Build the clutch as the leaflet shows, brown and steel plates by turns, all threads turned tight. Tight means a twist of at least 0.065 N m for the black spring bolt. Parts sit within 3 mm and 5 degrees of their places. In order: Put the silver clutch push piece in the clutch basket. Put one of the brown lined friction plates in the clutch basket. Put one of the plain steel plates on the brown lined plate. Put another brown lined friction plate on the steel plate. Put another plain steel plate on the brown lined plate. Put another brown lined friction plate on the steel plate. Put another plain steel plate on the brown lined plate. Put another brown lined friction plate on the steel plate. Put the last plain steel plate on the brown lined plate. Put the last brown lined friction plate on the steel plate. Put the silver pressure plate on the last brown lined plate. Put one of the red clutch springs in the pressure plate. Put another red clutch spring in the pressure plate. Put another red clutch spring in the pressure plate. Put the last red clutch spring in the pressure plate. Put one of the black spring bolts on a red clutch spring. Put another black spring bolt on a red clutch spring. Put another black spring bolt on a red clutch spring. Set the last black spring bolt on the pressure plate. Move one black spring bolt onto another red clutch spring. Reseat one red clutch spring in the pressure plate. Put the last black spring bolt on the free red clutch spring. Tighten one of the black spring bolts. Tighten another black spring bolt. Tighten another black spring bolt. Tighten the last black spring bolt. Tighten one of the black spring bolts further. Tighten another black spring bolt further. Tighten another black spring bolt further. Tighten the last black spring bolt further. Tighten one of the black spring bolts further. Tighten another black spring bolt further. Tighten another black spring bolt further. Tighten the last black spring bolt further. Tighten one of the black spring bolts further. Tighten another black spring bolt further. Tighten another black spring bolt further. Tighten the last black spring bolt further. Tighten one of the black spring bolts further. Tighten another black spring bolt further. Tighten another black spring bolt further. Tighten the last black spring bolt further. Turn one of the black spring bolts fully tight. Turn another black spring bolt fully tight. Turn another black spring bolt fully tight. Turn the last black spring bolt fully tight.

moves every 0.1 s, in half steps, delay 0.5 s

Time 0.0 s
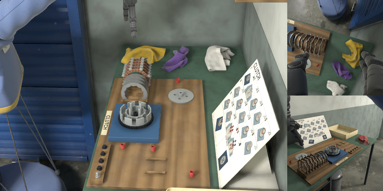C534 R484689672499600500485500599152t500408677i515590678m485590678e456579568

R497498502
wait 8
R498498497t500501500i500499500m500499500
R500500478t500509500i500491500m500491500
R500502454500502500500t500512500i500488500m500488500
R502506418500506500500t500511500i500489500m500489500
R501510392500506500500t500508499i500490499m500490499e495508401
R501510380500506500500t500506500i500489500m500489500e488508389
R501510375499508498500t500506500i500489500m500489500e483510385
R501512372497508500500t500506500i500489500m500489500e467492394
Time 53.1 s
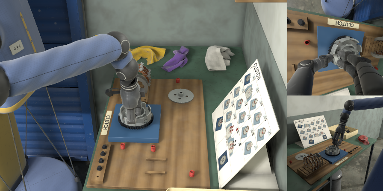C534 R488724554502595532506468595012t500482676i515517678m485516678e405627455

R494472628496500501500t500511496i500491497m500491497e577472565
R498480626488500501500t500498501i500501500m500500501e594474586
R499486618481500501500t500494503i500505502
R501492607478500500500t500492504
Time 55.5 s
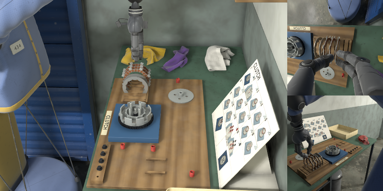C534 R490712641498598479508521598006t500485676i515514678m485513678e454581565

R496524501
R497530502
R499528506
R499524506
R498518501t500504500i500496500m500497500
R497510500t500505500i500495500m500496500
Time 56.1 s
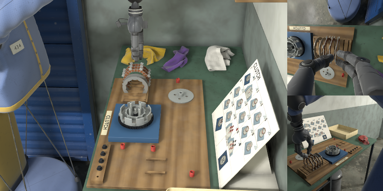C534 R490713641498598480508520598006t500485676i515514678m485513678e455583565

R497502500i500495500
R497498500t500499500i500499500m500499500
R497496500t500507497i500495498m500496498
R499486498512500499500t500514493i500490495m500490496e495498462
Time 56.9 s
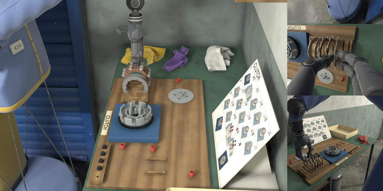C534 R490720640498598480508520598002t500487677i515511678m485511678e457587565

R498416497512500499500e463468448
R495406493520506498500e450462425
R494406487534510496500e446486377
R492428467538512495500
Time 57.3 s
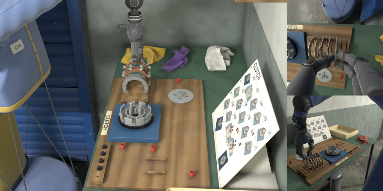C534 R490715640500600494508506600000t500490676i515510677m485510677e454586547

R493458451538512495500
R492476447537512494500
R491482445537510494500
R488488438534510493500e434578349
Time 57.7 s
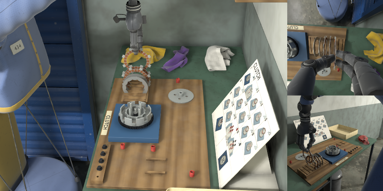C534 R489698639502600508511492599000t500490675i515510678m485510677e445580530

R487498426533510494500e423582354
R487504421530510494500
R490508419529508492500
R489512418527508493500
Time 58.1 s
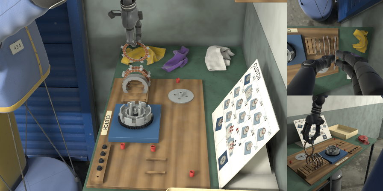C534 R488689630508594534517465592000t500490675i515510678m485510677e434592498

R488514416527508493500e394598386
R489516418529508492500e386596399
R492520418528508491500
R492526418528508491500
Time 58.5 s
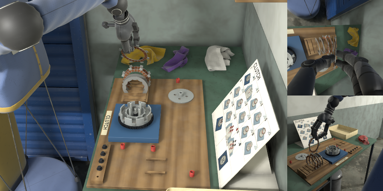C534 R486689615516584553521445581000t500490675i515510678m485510677e418609470

R493534412530510491500
R495542409534510489500e361608436
R496550407535510488500e362604450
R500560410537510484500e370598464
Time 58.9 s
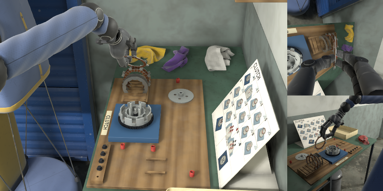C534 R484692597524570567522429567000t500490675i515510678m485510677e395628450

R503568413537510484500
R502566426533508484500
R500554444525504487500
R499544464519502492500
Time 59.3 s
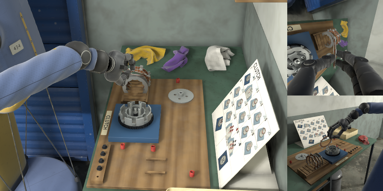C534 R483699579534552579520415548000t500490675i515510678m485510677e369649437

R500534478513500494500
R499528491
R499522498
R498518501
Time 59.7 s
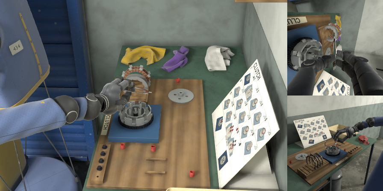C534 R483712562543528586512404525000t500490675i515510678m485510677e351664434

R498514501
Rt500516493m500486494
R500500503
hold
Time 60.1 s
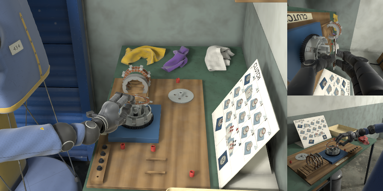C534 R483719557544519588509402517000t500490675i515510678m485510677e350668434

hold
R498504501
R498508501
R498510501
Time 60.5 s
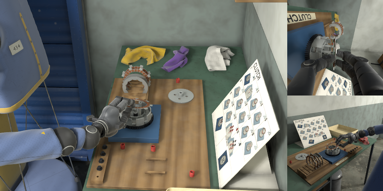C534 R483722557544519588509402517000t500490676i515510678m485510677e350668434

R498508501t500512495i500489495m500489495e503498500
Rt500504498i500496498m500496498
R500496500t500499500i500501500m500501500
R500490500t500498500i500502500m500502500
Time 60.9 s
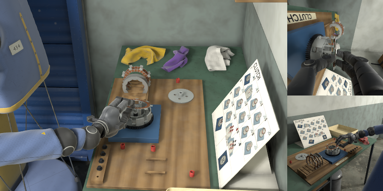C534 R483723557544520588509402518000t500490676i515510678m485510677e350669434

R498488501497500502500t500497500i500503500m500503500
R497490500491500504500t500496500i500504500m500504500
R496492498483500507500
R495494496475498513500i500502500m500502500
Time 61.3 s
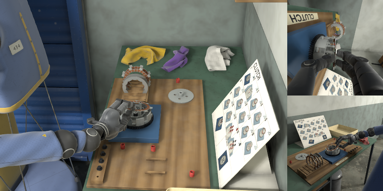C534 R483724557544520588509402517000t500489676i515511678m485511678e351668434

R494494495465500517500t500498500i500501500
R495496493458500520500i500501500
R497500495456500521500t500498500m500501500e543448506
R497502500459500521500
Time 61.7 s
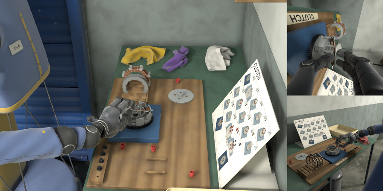C534 R483723556543526586511403523007t500485676i515515678m485515678e350666434

R500502503460500520500
R499496506464500518500
R501486509467498516500
R502470510470500513500
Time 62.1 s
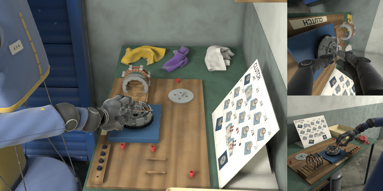C534 R482724554538552576523415547010t500483676i515516678m485516678e355658434

R505456518475498513500t500502500i500498500m500498500e566432525
R507448551478488510500t500504499i500496499m500497499e592424541
R511446590479474508500t500502500i500498500m500498500e622418559
R513454620482464505500t500505499i500496499m500496499e638422575
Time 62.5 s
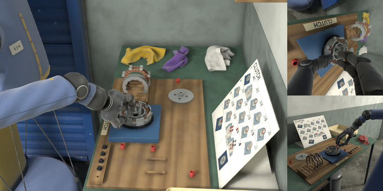C534 R482723554529576559533434568011t500482676i515516678m485516678e368647437

R512462633486462505500t500499501i500501500m500500501e638440582
R509474632486466505500t500503499i500497499m500498499e642486581
R508482631485472503500t500498501i500501501m500501501e647524585
R508490626484482501500e637516595
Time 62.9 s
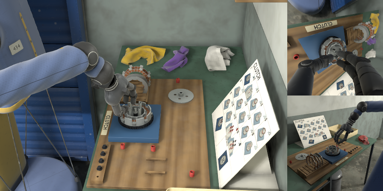C534 R483715563520584550531446579006t500485676i515514678m485514677e387632445

R506494620482490503500e620480609
R504502604482494503500i500501500e597466603
R502512584486496500500e574478585
R501520550492498499500e544494552
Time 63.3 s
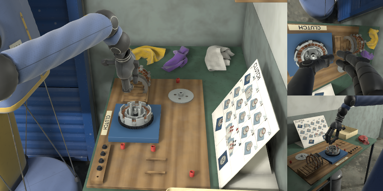C534 R486710589506590543512456589003t500487676i515512677m485513677e418626463

R500522524
R499516508500500500500
R500508503
R500502503
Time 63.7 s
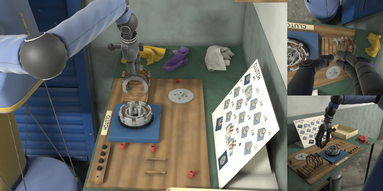C534 R487711610502595532507468594006t500485676i515514678m485514678e439621484

hold
hold
hold
hold
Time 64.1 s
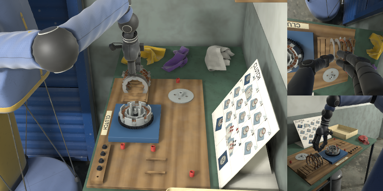C534 R487714613502595531507469595006t500485676i515514678m485514678e443622487

R499510506
R499524508
R499532508
R498528504
R498522504
R498516504t500504500i500496500m500495500
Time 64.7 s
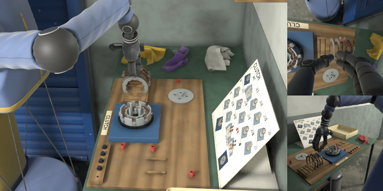C534 R487715613502595531507469595006t500485676i515514678m485514678e443623488

R499510506t500505500i500495500
Ri500495500m500494500
Rt500501500i500499500m500499500
R498496504497500500500t500506497i500495497m500494497
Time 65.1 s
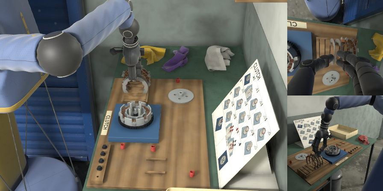C534 R487721614502595531507469595006t500485676i515514678m485514678e445627488

R499486506490500500500t500513493i500490495m500489494
R500472507481500501500t500518490i500486493m500485492
R499460508477500502500t500517491i500487494m500487494e519428565
R498450504477500502500m500487494e506412561
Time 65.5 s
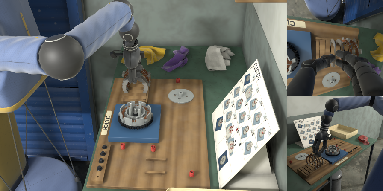C534 R487723614502595531507469595000t500488677i515511679m485510679e445628488

R496438488490500500500e481430518
R498432470504500499500e456466462
R498444445519500499500e436510408
R500458430526500499500e421540380
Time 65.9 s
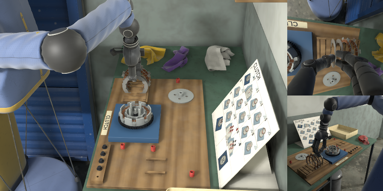C534 R488720615502597523507477597000t500490675i515509677m485509677e449619497

R498468423530500498500e410556370
R498478428533500499500e405572374
R500490430538500498500e396582380
R501498431538500498500e394590386
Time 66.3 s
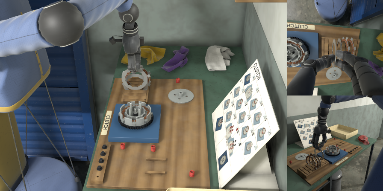C534 R487708611502598519507481598000t500490675i515509677m485508677e441610492

R500502430540500499500e392598397
R501510428545500498500e385608405
R502518426549500497500e379614414
R501524424552500498500e380612430
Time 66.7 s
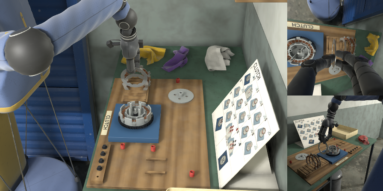C534 R487702596503591541506459591000t500490675i515509677m485508677e421623467

R502530423555500496500e382610439
R502536426558500496500e394608452
R502542430555500496500e414598467
R500546441551500496500e436588481
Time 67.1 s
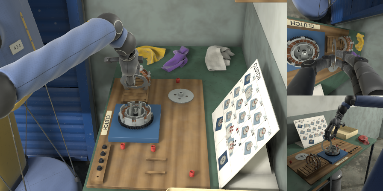C534 R488703581505575566506434575000t500490675i515509677m485508677e398643448

R499542457539500497500
R499540474528500498500
R499532491516500499500
R500526497
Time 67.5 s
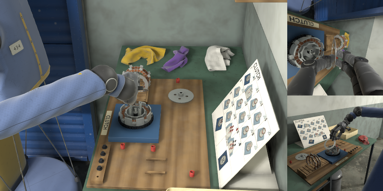C534 R488709566506544589503410544000t500490675i515509677m485508677e377664438

R500520500
R498516501
R497510502
hold
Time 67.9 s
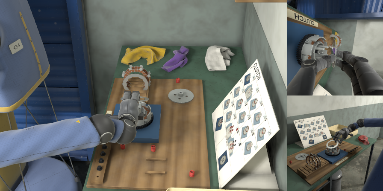C534 R488718557507521598501402521000t500490675i515509677m485508677e371674437

hold
hold
R500502503
R500508503
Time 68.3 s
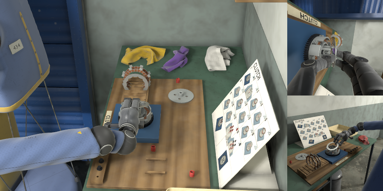C534 R488722556507519598501402519000t500490675i515509677m485508677e371676438

R498512501
R498510501t500513494i500490496m500490496
R498502501t500504498i500497499m500497499
R500494503t500499500i500501500m500501500
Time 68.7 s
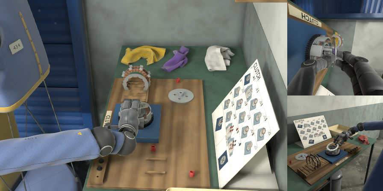C534 R488723556507519598501402519000t500490675i515509677m485508677e372676438

R500490503498500501500t500498500i500502500m500502500
R498488501496500501500t500497500i500503500m500503500
R500490500490500500500t500497500i500504500m500504500
R499492496483500500500t500497500
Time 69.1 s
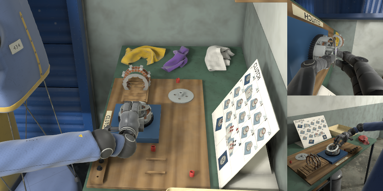C534 R488725556507519598501402519000t500490676i515509677m485509677e372677438

R498492490471498503500
R497490485461498503500
R498486487448500502500
R498486494441500502500
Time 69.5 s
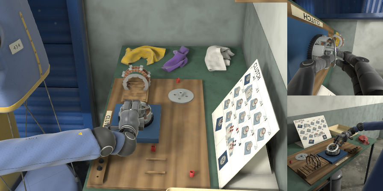C534 R488723556507522597502403522003t500486676i515512677m485512678e372675438

R498492501433500505500i500501500m500501500
R499506508426498505500t500499500m500502500
R501518512427498504500t500498500i500501500e604408547
R501524512436500503500i500501500e601422554
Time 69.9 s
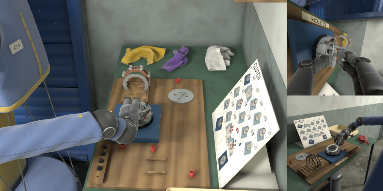C534 R488723552506551586504414551008t500484676i515515678m485514678e375664438

R499524508452500504500e580442544
R497518507468500503500
R499512506478500500500
R499504506487500499500
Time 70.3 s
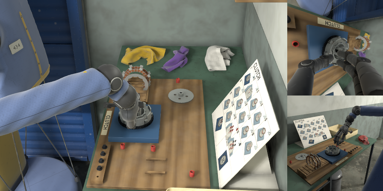C534 R488726553504582558505442581009t500483676i515515678m485516678e392647444

R497486507493498500500
R497466507496500501500
R499440513496500501500t500500501
R497414524496500501500
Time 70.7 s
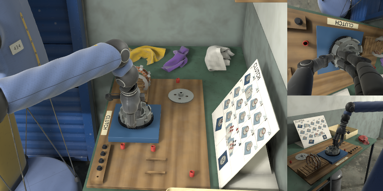C534 R488731553503593535507464593011t500482676i515516678m485516678e404639451

R495412552500500500500t500501500i500499500m500499500e516452523
R492428586506500501500t500508497i500494498m500494498
R491452609508500501500t500504499i500499500m500498500
R492462618t500508497i500495498m500495498
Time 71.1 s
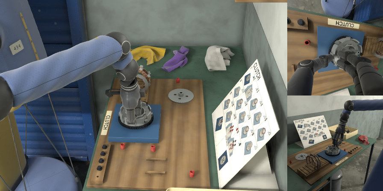C534 R488724554502595532506468595011t500482676i515516678m485516678e406634453

R494468621498502501500t500497501i500503501m500502501e570472558
R496474627490502500500t500502500i500498500m500498500e587452586
R499482620481500501500t500496502i500502501m500502501
R501492607477500502500i500501501m500501501
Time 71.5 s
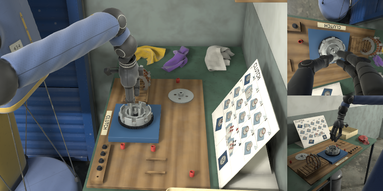C534 R487710569502594534507466594003t500487675i515513677m485513677e412627459

R503496595477500502500
R503498588474500501500e578448629
R501500585471500501500e571444641
R502500584471500501500e564448648
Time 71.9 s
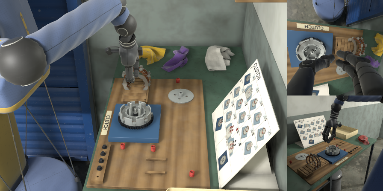C534 R486705593502596527508473596002t500488675i515513677m485512677e430617477

R503502581472500502500e556456646
R502502577474500501500e535440651
R503504574474500501500e519432657
R503508567476500500500e508440648
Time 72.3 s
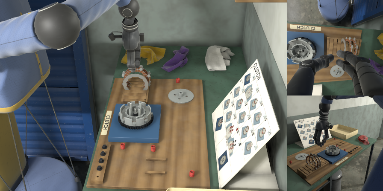C534 R488705611501600509508491599006t500485676i515514678m485514678e448606504

R502516559481500501500e504454631
R501522540488500501500e499468593
R501520519494500499500e497482548
R499514506e494490519
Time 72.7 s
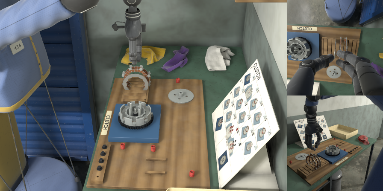C534 R489706626499599489508511599006t500485676i515514678m485514678e456593537

R498508501e492488510
Re493490505
hold
hold
